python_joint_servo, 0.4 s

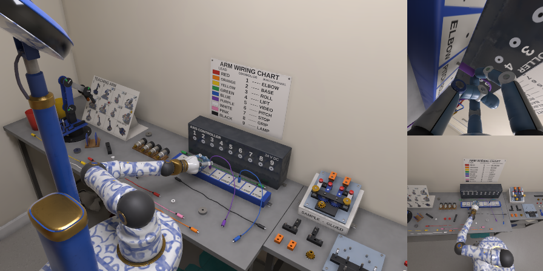R joints -85 100 -70 104 10 -7 93, 650 167 881, 92 -26 -30, 29 -7 95, 15, tips 0 28 102, 9 3 144, -8 4 145. Torso joints 570. Base. Camera -380 -598 1841, 67 52 -53, 62 -79 1
arm.servo_j([-1.475, 1.746, -1.215, 1.819, 0.175, -0.131, 1.615])
arm.gripper.move(0.015)
arm.move_thumb(0.000, 0.028, 0.102)
arm.move_index(0.009, 0.003, 0.144)
arm.move_middle(-0.008, 0.004, 0.145)
torso.move(0.570)
base.move(0.000, 0.000, 0.000)

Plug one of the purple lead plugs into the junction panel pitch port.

arm.servo_j([-1.475, 1.752, -1.212, 1.814, 0.178, -0.129, 1.615])
arm.gripper.move(0.001)
arm.move_index(-0.005, 0.000, 0.137)
arm.move_middle(0.005, 0.000, 0.137)
